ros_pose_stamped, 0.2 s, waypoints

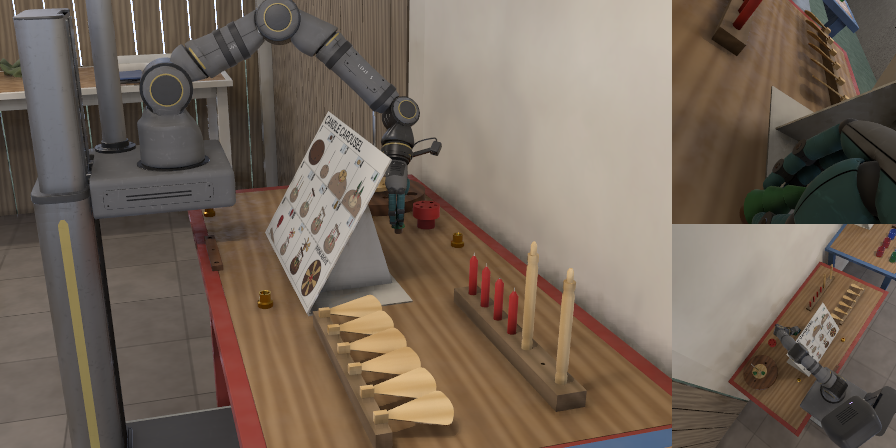R 485 -211 79, 0 0 -100, -45 -89 0, 14, tips 13 26 104, 20 53 105, 6 53 105. Base. Camera 19 -1608 594, 22 92 -34, 97 -24 -2
pose: {position: {x: 0.4851, y: -0.2109, z: 0.0790}, orientation: {x: -0.973, y: 0.230, z: 0.002, w: 0.001}}
gripper: {position: 0.0145}
thumb: {thumb_x: 0.0128, thumb_y: 0.0258, thumb_z: 0.1041}
index: {index_x: 0.0198, index_y: 0.0526, index_z: 0.1050}
middle: {middle_x: 0.0056, middle_y: 0.0531, middle_z: 0.1052}
base: {forward: 0.0000, left: 0.0000, turn_left: 0.000}

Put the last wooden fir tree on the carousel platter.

pose: {position: {x: 0.4949, y: -0.1759, z: 0.1269}, orientation: {x: -0.998, y: 0.063, z: 0.001, w: 0.001}}
gripper: {position: 0.0010}
thumb: {thumb_x: 0.0138, thumb_y: 0.0353, thumb_z: 0.1016}
index: {index_x: 0.0192, index_y: 0.0481, index_z: 0.1040}
middle: {middle_x: 0.0050, middle_y: 0.0489, middle_z: 0.1036}
base: {forward: 0.0007, left: 0.0003, turn_left: 0.000}
